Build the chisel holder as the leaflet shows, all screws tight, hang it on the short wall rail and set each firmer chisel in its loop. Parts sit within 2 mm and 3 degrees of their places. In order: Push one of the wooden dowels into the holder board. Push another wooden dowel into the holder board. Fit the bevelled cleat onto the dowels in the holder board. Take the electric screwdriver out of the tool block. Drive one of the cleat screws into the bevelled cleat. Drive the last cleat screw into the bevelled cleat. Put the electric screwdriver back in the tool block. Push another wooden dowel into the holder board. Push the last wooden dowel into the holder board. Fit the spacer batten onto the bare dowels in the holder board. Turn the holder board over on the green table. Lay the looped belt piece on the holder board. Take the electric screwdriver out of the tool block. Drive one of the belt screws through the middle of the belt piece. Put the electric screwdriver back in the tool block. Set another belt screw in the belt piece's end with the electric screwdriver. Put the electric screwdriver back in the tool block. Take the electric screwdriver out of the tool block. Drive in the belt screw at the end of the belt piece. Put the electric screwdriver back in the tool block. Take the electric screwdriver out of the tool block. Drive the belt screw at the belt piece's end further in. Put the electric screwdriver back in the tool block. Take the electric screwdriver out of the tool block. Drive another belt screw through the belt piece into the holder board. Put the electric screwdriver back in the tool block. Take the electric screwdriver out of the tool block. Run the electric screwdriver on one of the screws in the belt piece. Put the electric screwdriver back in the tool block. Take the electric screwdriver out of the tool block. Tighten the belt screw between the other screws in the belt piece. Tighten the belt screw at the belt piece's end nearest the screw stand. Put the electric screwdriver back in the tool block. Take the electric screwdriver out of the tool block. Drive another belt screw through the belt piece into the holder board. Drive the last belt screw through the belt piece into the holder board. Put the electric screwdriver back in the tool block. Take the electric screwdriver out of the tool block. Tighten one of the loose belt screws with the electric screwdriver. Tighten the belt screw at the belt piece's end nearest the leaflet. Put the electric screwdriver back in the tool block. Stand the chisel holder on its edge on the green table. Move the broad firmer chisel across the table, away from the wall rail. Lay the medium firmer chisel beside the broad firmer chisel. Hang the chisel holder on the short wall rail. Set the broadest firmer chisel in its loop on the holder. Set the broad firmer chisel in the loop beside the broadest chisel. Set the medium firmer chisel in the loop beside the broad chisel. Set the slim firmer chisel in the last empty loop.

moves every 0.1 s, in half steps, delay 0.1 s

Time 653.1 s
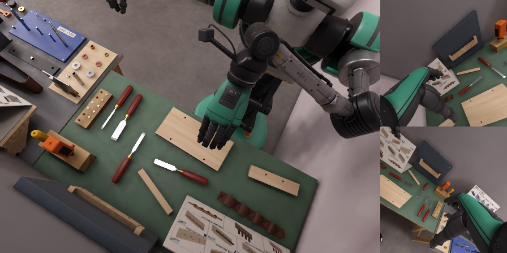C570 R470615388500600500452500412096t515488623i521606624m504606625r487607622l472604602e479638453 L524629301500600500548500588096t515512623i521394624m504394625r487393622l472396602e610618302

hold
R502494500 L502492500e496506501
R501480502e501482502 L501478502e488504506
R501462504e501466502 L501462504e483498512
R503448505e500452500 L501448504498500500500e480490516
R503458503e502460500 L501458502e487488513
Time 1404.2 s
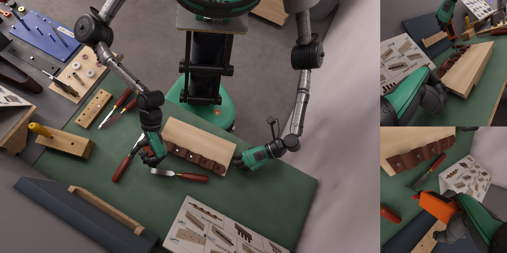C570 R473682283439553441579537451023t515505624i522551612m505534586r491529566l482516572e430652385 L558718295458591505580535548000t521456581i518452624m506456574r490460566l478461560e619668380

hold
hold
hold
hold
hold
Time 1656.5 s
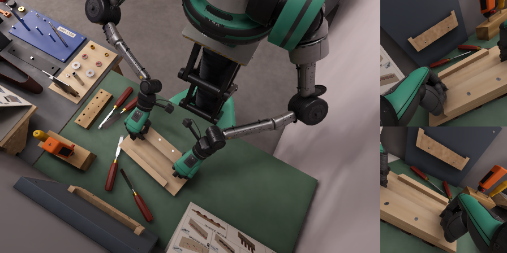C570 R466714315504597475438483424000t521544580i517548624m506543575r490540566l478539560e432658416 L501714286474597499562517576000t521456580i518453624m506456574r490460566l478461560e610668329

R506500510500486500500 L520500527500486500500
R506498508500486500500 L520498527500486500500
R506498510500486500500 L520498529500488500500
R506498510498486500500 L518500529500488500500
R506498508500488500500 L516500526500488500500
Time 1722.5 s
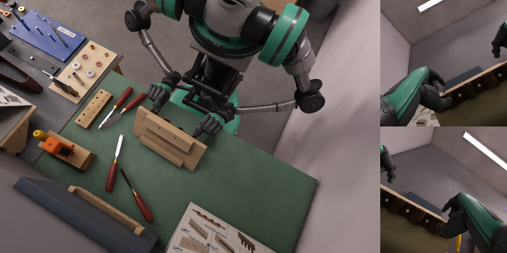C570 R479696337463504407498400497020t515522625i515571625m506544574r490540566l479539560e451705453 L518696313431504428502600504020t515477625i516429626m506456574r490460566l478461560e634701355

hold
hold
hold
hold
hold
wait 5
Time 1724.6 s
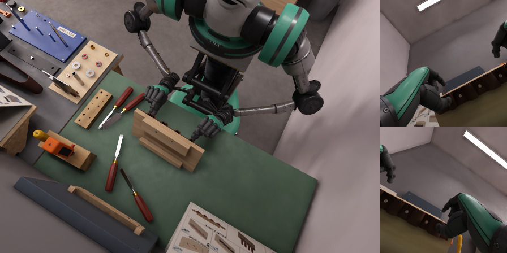C570 R476693333463504407498400497020t515523625i515571625m506544574r490540566l479539560e451705451 L515693309431504428502600504020t515477625i516429626m506456574r490460566l478461560e632702353

R487490476 L487488476
R487490478 L487490478
R488492481 L488492481
R490494483 L490494483
R491494486 L493496486
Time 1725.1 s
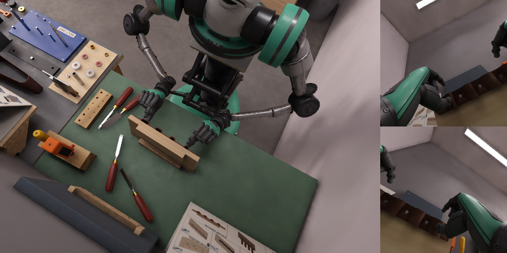C570 R473691327463504407498400497020t515523625i515571625m506544574r490540566l479539560e450705447 L512690302431504428502600504020t515477625i516429626m506456574r490460566l478461560e629703350

R492494490 L494498490
R496496493 L496498493
R499500498 L499498498
hold
hold
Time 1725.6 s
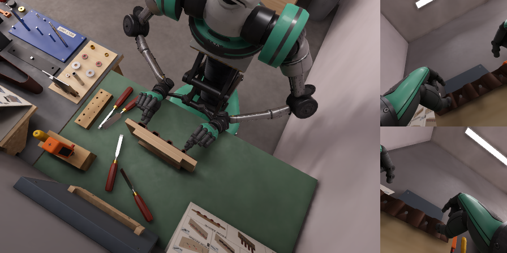C570 R471690324463504407498400497020t515523625i515571625m506544574r490540566l479539560e450706445 L510690300431504428502600504020t515477625i515429625m506456574r490460566l478461560e627704349

hold
hold
hold
hold
R504496507 L504496509
R509492516 L509494516
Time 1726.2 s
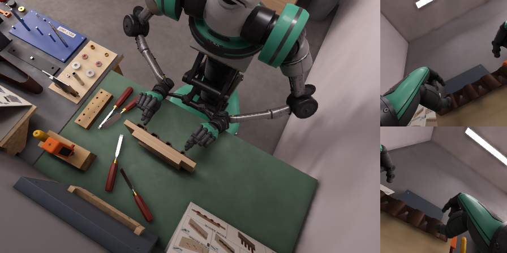C570 R471690324463504407498400497020t515523625i515571625m506544574r490540566l479539560e450706445 L510690300431504428502600504020t515477625i515429625m506456574r490460566l478461560e627704350

R512492521 L510492519
R508492520502502499500 L510490517
R493490515512504494500 L518490504510492494500
R475488513521508490500 L523488491520486486500
R466488513527508488500 L526486485525484481500
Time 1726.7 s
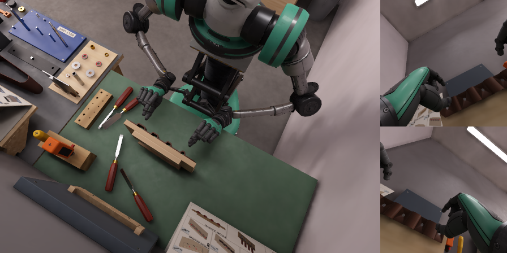C570 R471688329461510408495400491020t515523625i515571625m506544574r490540566l479539560e450705449 L514688303434510426505600508020t515477625i515429625m506456574r490460566l478461560e631703352

R464486512527508488500 L526486485525484481500
R467486511527508488500 L526486485525482481500
R465486510527510488500 L524486483523482481500
R465486510528510486500e476476505 L524486483525482481500
R467488511527508488500 L524488485522484483500
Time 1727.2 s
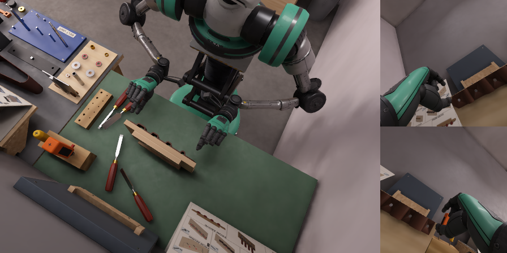C570 R462686332457537417482407468020t515523625i515571625m506544574r490540566l479539560e446700455 L521685298449537422519593532020t515477625i515429625m506456574r490460566l478461560e635701355

R480492506518506494500 L514494491515490487500
R493496503507502497500
hold
hold
L502498500
R500490500e519510506 L502490500e495506519
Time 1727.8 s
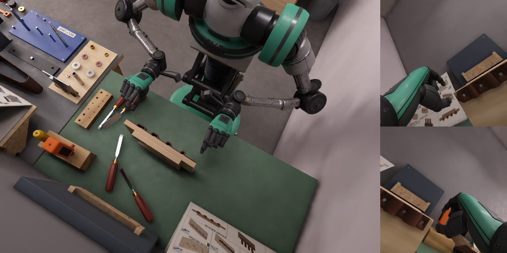C570 R458685333457547423477412459020t515523625i515571625m506544574r490540566l479539560e442696455 L524685297457547423523588541020t515477625i515429625m506456574r490460566l478461560e634701353

R502476500e538512513 L502476500e488508542
R503460503e550502516 L501460502498500501500e481500555
R501448504498500501500e554494515 L501450504e477492556
R500444502e553490510 L501446502e474488551
R500452500e546484506 L500452500e478482542
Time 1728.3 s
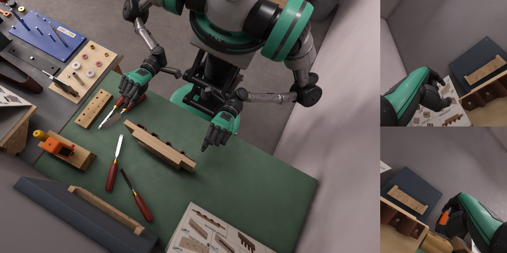C570 R458677334457546423477411460020t515523625i515571625m506544574r490540566l479539560e451697457 L524677297457546422523589540020t515477625i515429625m506456574r490460566l478461560e631701363

R500458500e539478507 L500458500e482476535
R500462500e537476507 L500460500e482474533
R500460500e536476504 L500460500e482474533
R500460500e536476502 L500460500e481472530
R500458500e539476501 L500460500e478472532
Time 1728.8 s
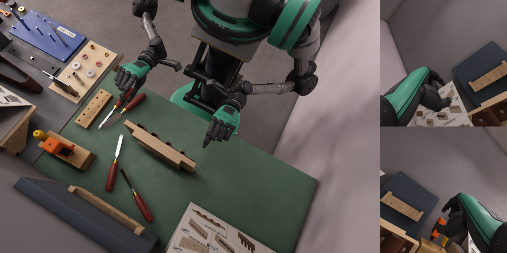C570 R458665334457546423478411460020t515523625i515571625m506544574r490540566l479539560e462692459 L524665297457546422523589540020t515477625i515429625m506456574r490460566l478461560e626695372

R500462500e541476501 L500462500e478472534
R500462500e543476500 L500460498e476472533
R500464500e549478501 L500464500502500500500e473472537
R500468500500500498500e557478501 L500470500e469472544
R500482500502500499500e564484500 L500480500e468476550
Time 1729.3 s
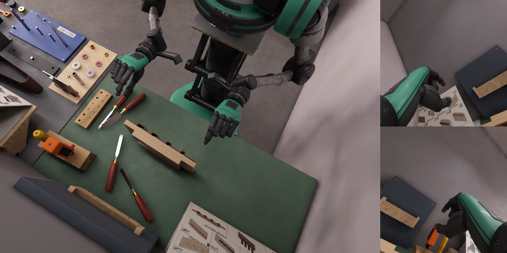C570 R458654334457546422478411460020t515523625i515571625m506544574r490540566l479539560e473686460 L524655297457546423523589541020t515477625i515429625m506456574r490460566l478461560e620688381

Re553496500 Le472490541
L500500500
hold
R499496498 L499498498
hold
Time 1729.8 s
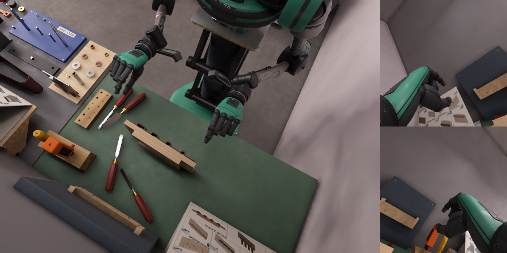C570 R458653334457547423477412459020t515523625i515571625m506544574r490540566l479539560e483684460 L524653297457547423523588541020t515477625i515429625m506456574r490460566l478461560e615685389

B500499502
B501496510
B501490523
B502483538
B504477551
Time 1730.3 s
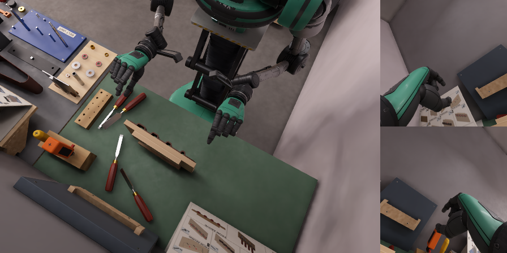C570 R460652331459547422479412458020t515523625i515571625m506544574r490540566l479539560e479684458 L527653296459547422521588542020t515477625i515429625m506456574r490460566l478461560e614685391

B505472562
B506469570
B506467575
B506467576
B506468574
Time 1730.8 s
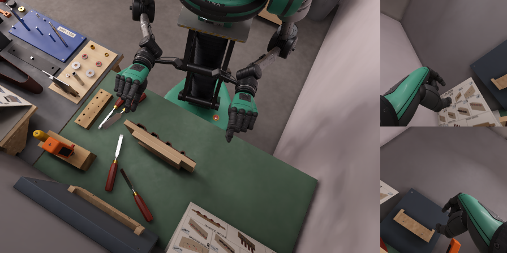C570 R468652317478547415488412454020t515523625i515571625m506544574r490540566l479539560e459684445 L541652299478547414511588545020t515477625i515429625m506456574r490460566l478461560e605685410

B506470569
B505474560
B503479548
B502485534
B501491519
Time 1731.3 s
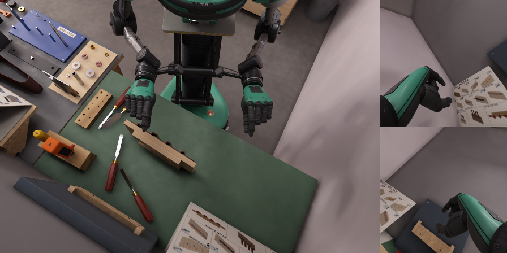C570 R479652305498547412499412453020t515523625i515571625m506544574r490540566l479539560e442684427 L555652304498547412501588547020t515477625i515429625m506456574r490460566l478461560e592685427

hold
hold
hold
hold
hold
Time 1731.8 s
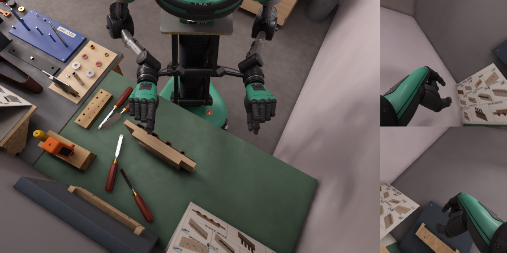C570 R482652303501547412501412453020t515523625i515571625m506544574r490540566l479539560e440684425 L557652305501547412499588547020t515477625i515429625m506456574r490460566l478461560e590685429

hold
Rt500496500i500505501m500500503
Rt500486502i502516502m499502520
Rt500478501i504525501m498523542
Rt500471498i505522500m498552545
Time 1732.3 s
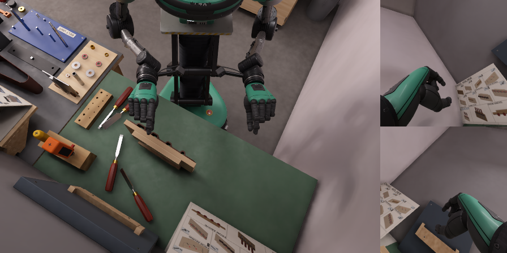C570 R482652303501547412501412453028t515517626i516578627m506543581r490540566l479539560e440684425 L557652305501547412499588547020t515477625i515429625m506456574r490460566l478461560e590685429

Ri506515498m501552527
Rt500488497i505510497m502534507
Rm502517500
Rm501509500
Rt500499500
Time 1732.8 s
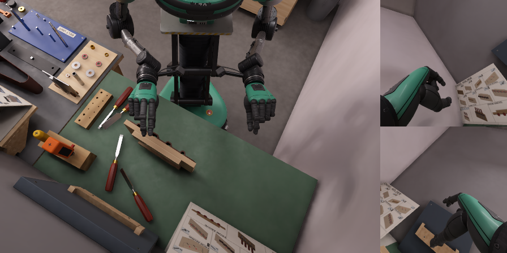C570 R482652303501547412501412453096t515489623i523602625m506601626r490540566l479539560e440684425 L557652305501547412499588547020t515477625i515429625m506456574r490460566l478461560e590685429

hold
hold
R493498484510506490500t500508502i500499500m500498500
R487496466521512480500t500512502i500494500m500492500
R485496460526516475500t500511501i500491500m500489500
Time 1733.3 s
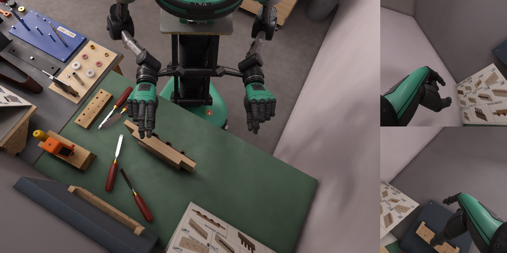C570 R481652302501551414495414449095t515492624i523600626m507605626r490540566l479539560e440684423 L557652305501547412499588547020t515477625i515429625m506456574r490460566l478461560e590685429

R487496460526516475500t500510500m500489500
R488496464526516475500t500509499i500492499m500489499
R491494469526516477500t500510500i500491500m500489500e537498437
R492496472526514477500t500511500i500490500m500488500e518490432
R494496474526514475500t500511500i500489500m500488500e498480428
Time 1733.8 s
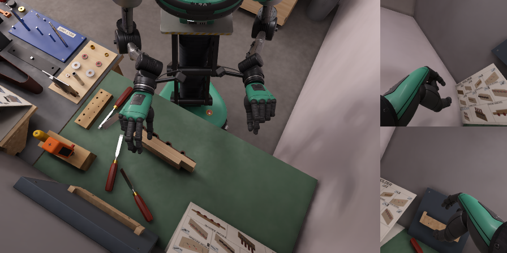C570 R478652292504569428469432433062t515509625i523585626m506586625r490540566l479539560e449685407 L557652305501547412499588547020t515477625i515429625m506456574r490460566l478461560e590685429

R493498476526516475500t500504500i500499500m500498500e498476428
R495496476526516475500t501518497i500492499m500492498r500500498l500501498e502474431
R495496476526516475500t500501500i500496500m500497500r499500500l500501500e507474434
R495496476526516477500t500507499i500493499m500494499r500500499e504470437
R497500479526514477500t499494501i501500500m500501501r500500501l500499501e505468442
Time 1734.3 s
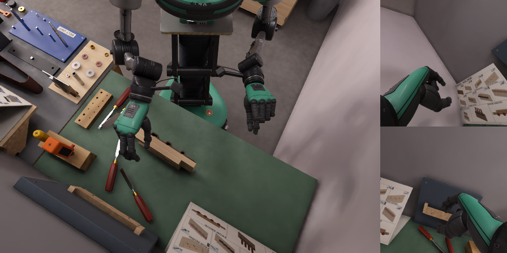C570 R477652286512582445447459426037t515523624i523575625m506575625r490540566l479540559e449679389 L557652305501547412499588547020t515477625i515429625m506456574r490460566l478461560e590685429

R497506479526514475500i500501500e502468449
R495516478526516475500e502470457
R493528478526516477500t500498500i500501500e496474464
R493548476526514477500e493482476
R491570475524514477500e502494490
